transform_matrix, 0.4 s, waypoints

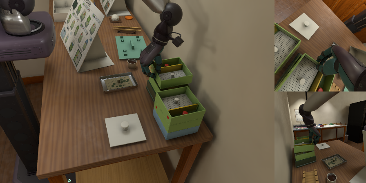R 526 -219 127, 35 1 -94, -94 -3 -35, 0, tips 15 39 124, 23 53 125, 6 52 125, -10 43 55, -22 42 51. Base. Camera 247 -830 625, 24 70 -67, 96 -27 6
matrix: 0.030 -0.937 0.347 0.526 -1.000 -0.029 0.008 -0.219 0.003 -0.348 -0.938 0.127; gripper: 0.000; thumb: 0.015 0.039 0.124; index: 0.023 0.053 0.125; middle: 0.006 0.052 0.125; ring: -0.010 0.043 0.055; little: -0.022 0.042 0.051
base: 0.000 0.000 0.000

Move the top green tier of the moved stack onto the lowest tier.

matrix: 0.060 -0.934 0.351 0.529 -0.998 -0.046 0.048 -0.223 -0.028 -0.353 -0.935 0.127; thumb: 0.018 0.063 0.114; index: 0.022 0.045 0.122; middle: 0.005 0.043 0.120
